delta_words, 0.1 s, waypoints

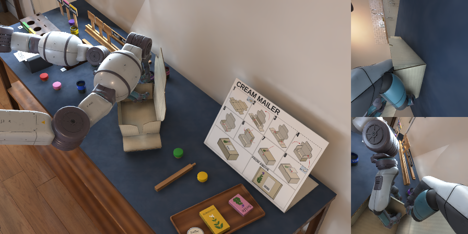R -138 1204 1421, 14 98 -12, -4 12 99, 0, tips 20 52 151, 31 64 154, 6 61 153. L -147 1288 1427, 83 54 17, -16 -7 98, 26, tips 21 -37 152, 30 -87 154, 6 -80 153. Base. Camera 1324, 0 71 70, 100 0 0

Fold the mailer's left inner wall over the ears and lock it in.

R down 6 away 2 open 1t500498500i500500500m500501501 L down 1 tipright 1 close 15t500497500i500503500m500500500 B500500500
